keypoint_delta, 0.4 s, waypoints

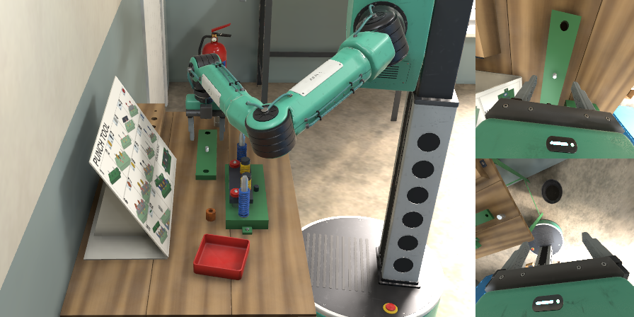R 36 626 2007, 0 100 0, 14 0 99, 110. L -72 894 1538, 0 100 0, 100 0 2, 72. Base. Camera 962, 1 53 85, 100 -2 0

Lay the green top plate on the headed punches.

R500500500499500500499500500 L500553500500500499500501499 B500500500
